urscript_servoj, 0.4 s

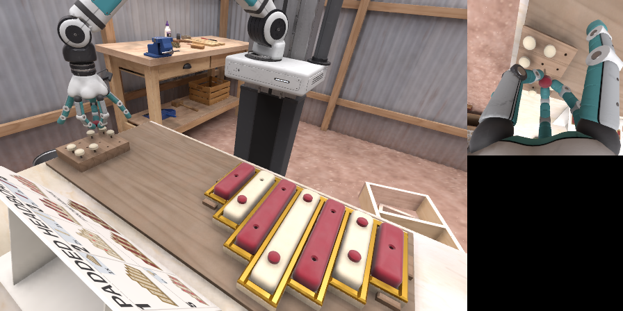R joints 27 47 85 0 47 -84, 604 -277 124, 0 0 -100, 54 84 0, 19, tips 0 -18 146, 94 -30 143, 11 15 146, -10 14 146, -95 -31 143. Torso joints 718. Base. Camera 961 424 474, -73 -41 -54, -54 84 9
servoj([0.4721, 0.8235, 1.4909, -0.0008, 0.8231, -1.4730])
rq_move(224)
set_thumb([0.000, -0.018, 0.146])
set_index([0.094, -0.030, 0.143])
set_middle([0.011, 0.015, 0.146])
set_ring([-0.010, 0.014, 0.146])
set_little([-0.095, -0.031, 0.143])
set_torso([0.718])
set_base([0.000, 0.000, 0.0000])

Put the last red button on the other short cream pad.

servoj([0.3528, 0.6604, 1.7248, 0.0019, 0.7609, -1.4545])
rq_move(247)
set_thumb([0.000, -0.010, 0.141])
set_index([0.090, -0.029, 0.145])
set_middle([0.006, 0.009, 0.142])
set_ring([-0.006, 0.008, 0.142])
set_little([-0.100, -0.033, 0.139])
set_base([0.000, 0.000, -0.0001])
